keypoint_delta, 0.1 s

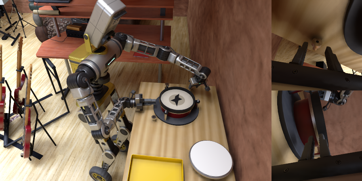R 86 993 1017, 100 0 2, 0 -100 0, 13. L 377 1011 1179, -12 90 42, -96 0 -28, 44. Base. Camera 1060, -2 66 75, 100 3 0

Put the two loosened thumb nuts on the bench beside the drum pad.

R500500500500500499500500499 L499505502 B500500500
